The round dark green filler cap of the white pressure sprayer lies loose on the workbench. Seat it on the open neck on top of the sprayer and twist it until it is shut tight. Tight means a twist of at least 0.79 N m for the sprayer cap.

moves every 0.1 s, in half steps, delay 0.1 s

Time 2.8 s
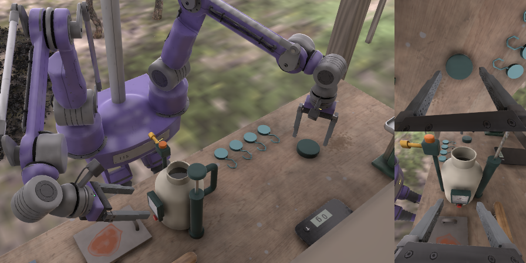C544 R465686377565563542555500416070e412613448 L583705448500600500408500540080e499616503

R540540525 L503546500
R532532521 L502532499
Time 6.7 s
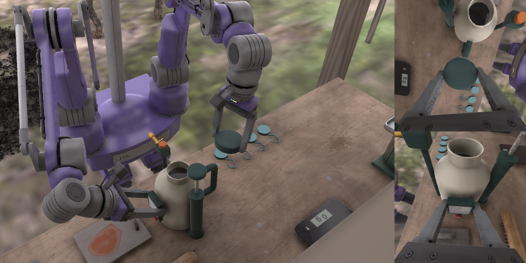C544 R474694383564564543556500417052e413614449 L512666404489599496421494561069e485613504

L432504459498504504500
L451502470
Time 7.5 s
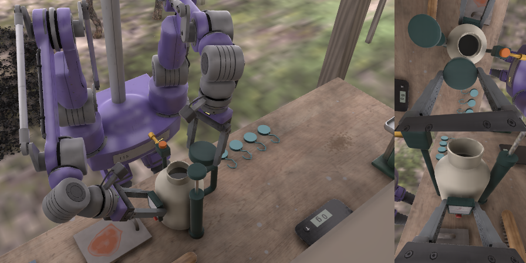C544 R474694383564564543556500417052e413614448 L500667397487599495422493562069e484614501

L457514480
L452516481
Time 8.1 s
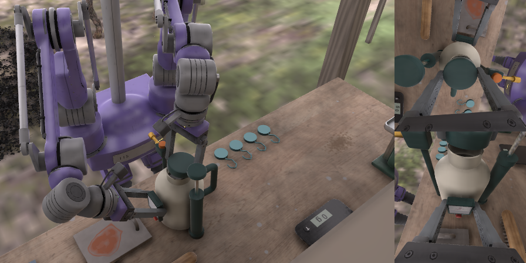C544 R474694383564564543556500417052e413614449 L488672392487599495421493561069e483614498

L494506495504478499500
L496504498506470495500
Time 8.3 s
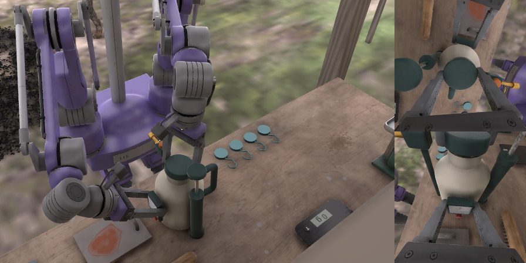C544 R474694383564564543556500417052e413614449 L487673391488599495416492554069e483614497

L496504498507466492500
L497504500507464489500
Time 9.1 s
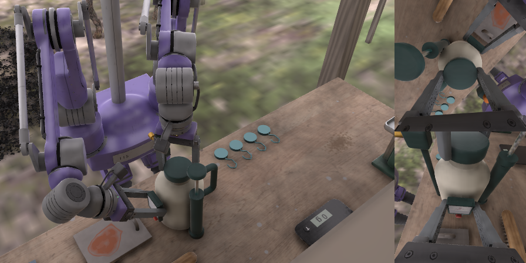C544 R474694383564564543556500417052e414614448 L487674391500600500402500522069e482615495

L500508500500502500500
L500510500500516500500
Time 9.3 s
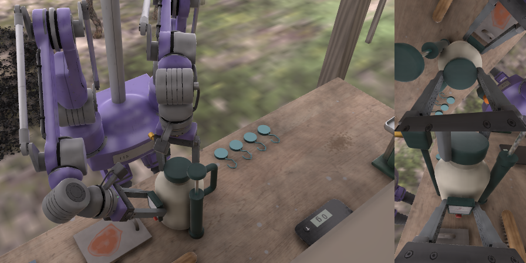C544 R474694383564564543556500417052e414614448 L487675391500600500403500522069e482615495

L500506500500534500500
L500506500500564500500
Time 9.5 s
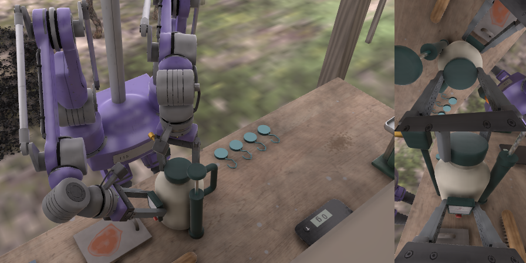C544 R474694383564564543556500417052e413614449 L487675391500600500406500534069e482615495

L500506500500590500500
L500506500500602500500
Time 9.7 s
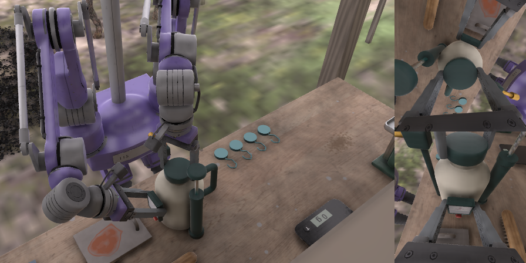C544 R474694383564564543556500417052e413614449 L487675392500600500421500562069e482615495

L500506500500604500500
L500506500499606498500
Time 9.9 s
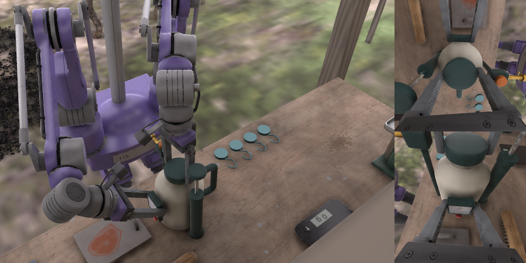C544 R474694383564564543556500417052e414614448 L487675392500600500450500587069e482615495

L500506500499606498500
L500506500500604500500
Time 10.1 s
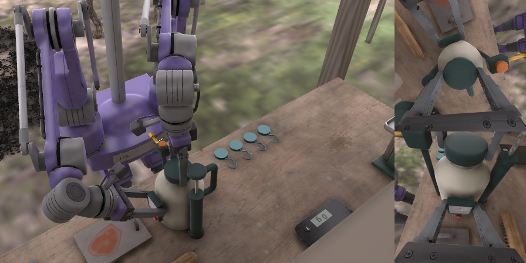C544 R474694383564564543556500417052e413614449 L487675392500600500477500597069e482615495

L502506499499604498500
L502506499499606498500
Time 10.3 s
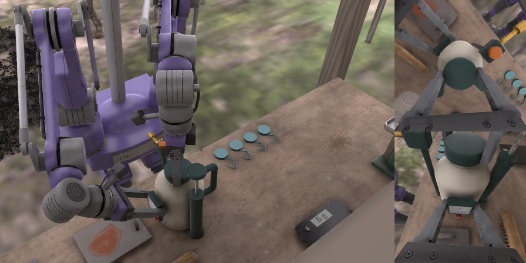C544 R474694383564564543556500417052e413614449 L487675392500600500515500599069e482615495

L502504499500606500500
L502504499500604500500
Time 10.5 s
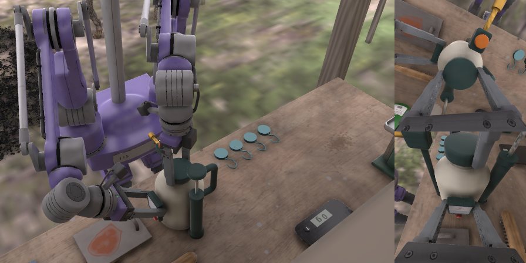C544 R474694383564564543555500417052e413614449 L487675392500600500551500586069e482615495

L500504497500604500500
L500504497498606501500
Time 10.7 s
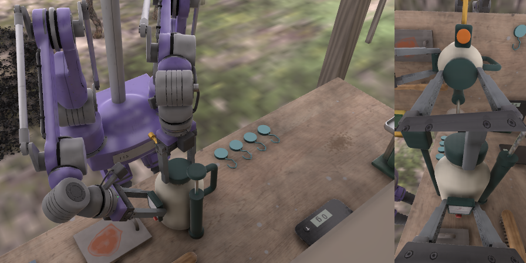C544 R474694383564564543555500417052e413614449 L487675392500600500579500561069e482615495

L500504497498606501500
L500504497498606501500
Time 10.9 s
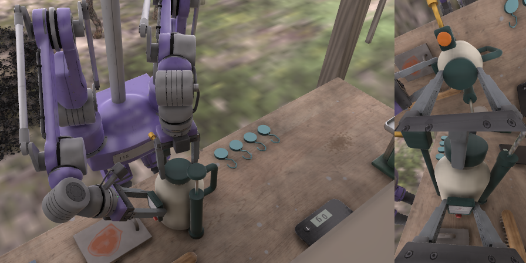C544 R474694383564564543555500417052e413614449 L487676392500600500599500517069e482615495

L500504497498606501500
L499504498498604501500
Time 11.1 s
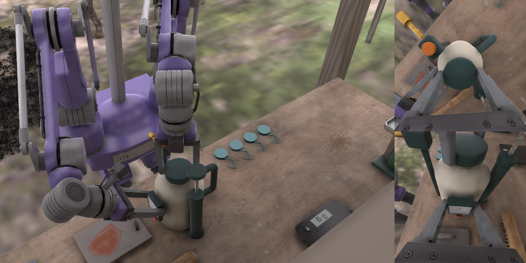C544 R474694383564564543555500417052e413614449 L487676392500600500599500487069e482615495

L499502498500604500500
L499502498500606500500
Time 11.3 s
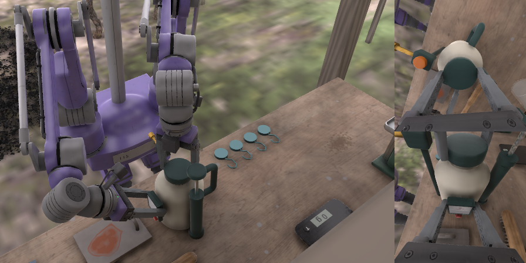C544 R474694383564564543555500417052e413614449 L487676392501600500582500443069e482615495

L499502498498606501500
L499502498500604500500
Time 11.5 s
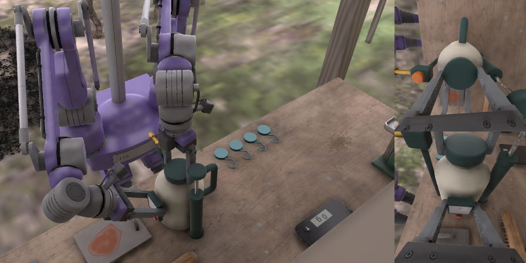C544 R474694383564564543555500417052e413614449 L487676392500600500555500416069e482615496

L499502498500602500500
L499502498501590502500
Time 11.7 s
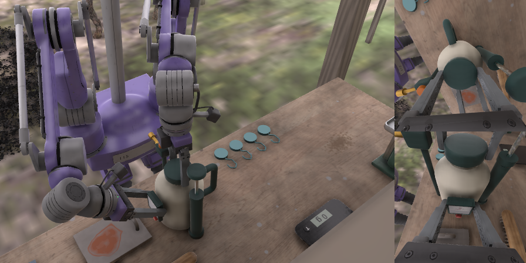C544 R474694383564564543555500417052e413614449 L487676392500600500520500402069e482615496

L497502500501570502500
R500500500 L497502500500544500500
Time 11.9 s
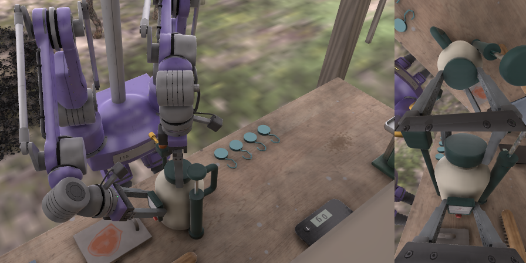C544 R474694383564564542554500416052e413613449 L487676392500600500495500400069e482615495

hold
hold
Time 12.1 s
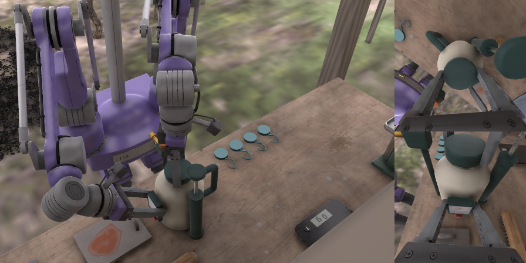C544 R474694383565564541554500416052e413613449 L487676391500600500490500401069e482615495

hold
R502500499500496500518 L497502500501508502510
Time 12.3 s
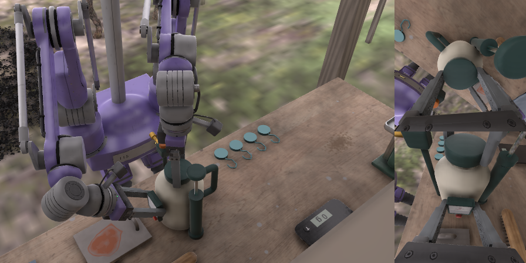C544 R474694383565564541554500416052e413613449 L487676391500600500490500401069e482615495

L497502500501508502507
hold
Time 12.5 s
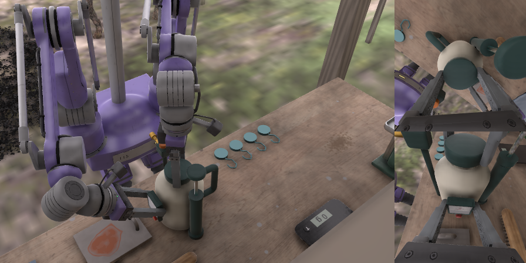C544 R474694383565564541554500416058e413613449 L487676391500600500489500401076e482615495

hold
R493494498 L500490503
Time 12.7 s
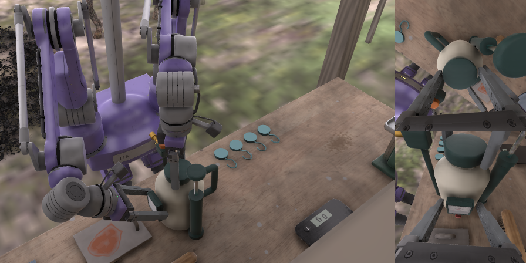C544 R474694383564564542555500416070e413614449 L487676391500600500487500401076e482615495

R481482489 L500472503
R467468480 L498462507493500498500
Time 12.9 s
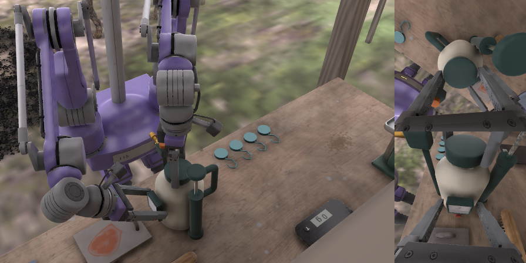C544 R473693382564564542555500417070e413614449 L487674392499600500486500401076e482615495

R454454470 L497458515480500498500
R445442472500500500506 L494460525470500498500
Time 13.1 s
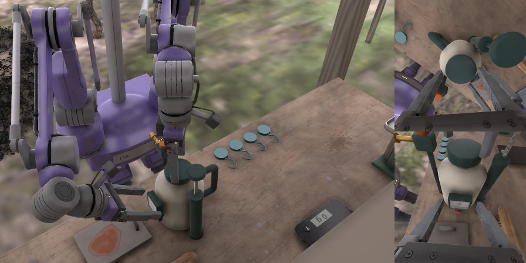C544 R469689379564564543555500417070e413613449 L486670392500600496486496401076e482615497

R444436480 L495466529465500497500
R450442488500500500510 L497472528465500497500
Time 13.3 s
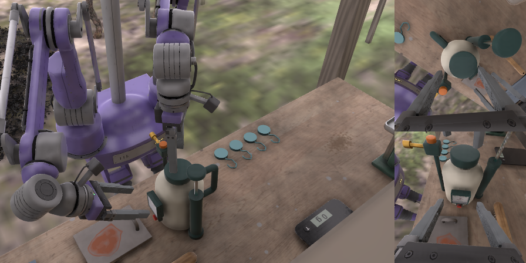C544 R461681376564564542555500417075e412613449 L486665396502598481486481403076e481611511

R464454493 L495474526465500497500
R478472497 L497474525465500497500
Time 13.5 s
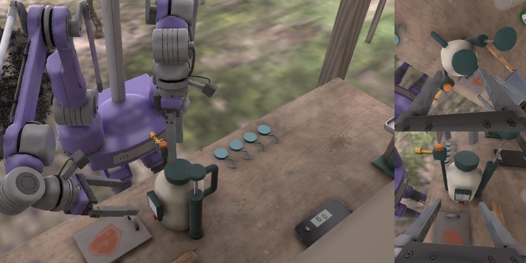C544 R458677375564564542555500417080e411613450 L485663398502596471486472405076e481610517

R490488500 L498476527465500497500
L497474528465500497500
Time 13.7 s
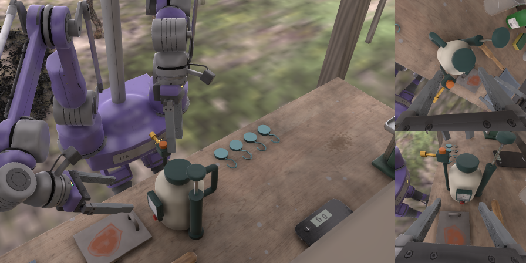C544 R456674375564564542555500417080e411613450 L485659402504590456485457411076e481610533

L495474526464500495500
L497474525465500497500
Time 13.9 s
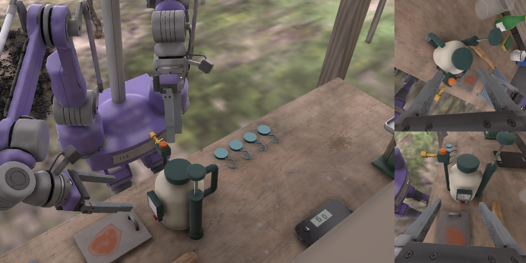C544 R456674375564564542555500417080e411613450 L484657405505583444485445418076e482611543

L498474527465500497500
L497476525468500497504
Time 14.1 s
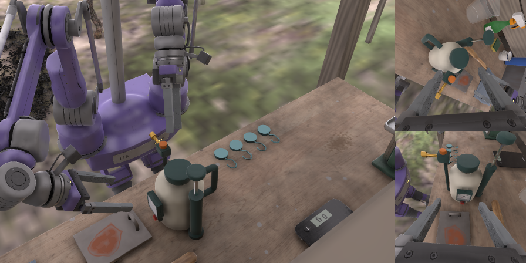C544 R456674375564564543555500417080e411613450 L484654408506574434484435426076e482614553

L496482518476500498500
L497488510486500498500
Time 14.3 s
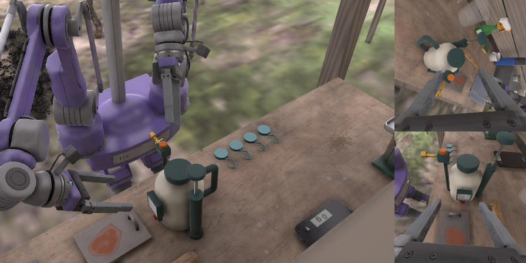C544 R456674375564564542555500417080e411613450 L484652410506568427484428432080e482616559

hold
hold
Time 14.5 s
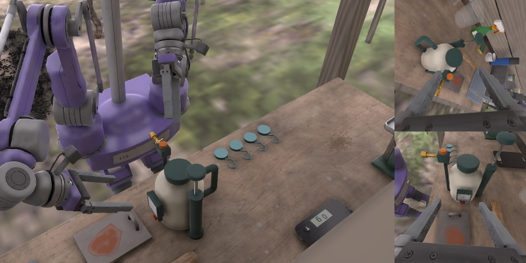C544 R456674375564564543555500417080e411613450 L484651411507566425483427434080e482617560

hold
hold
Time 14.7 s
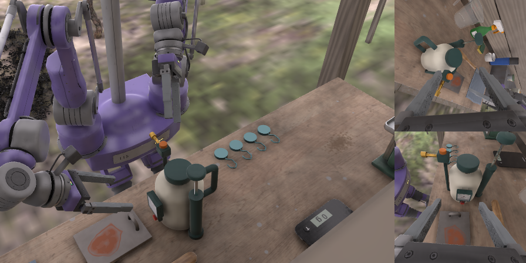C544 R456674375564564543555500417080e411613450 L484651410507566425483427434080e482617561

hold
hold
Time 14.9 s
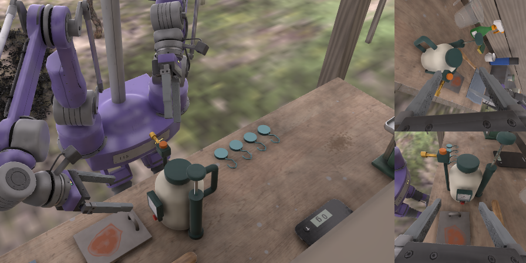C544 R456674375564564542555500417080e411613450 L484651410507566425483427434080e482617561

hold
hold
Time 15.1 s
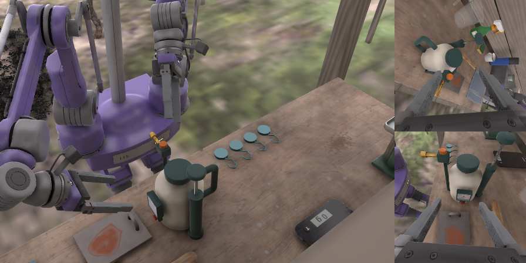C544 R456674375564564542555500417080e411613450 L484651410507566425483427434080e482617561

hold
hold
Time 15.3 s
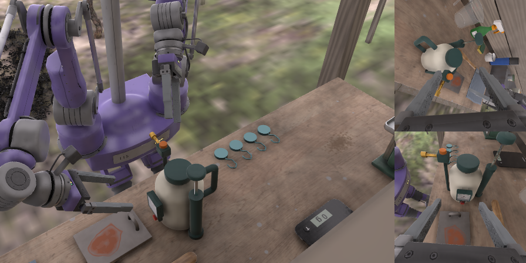C544 R456674375564564542555500417080e411613450 L484651410507566425483427434080e482617561

done
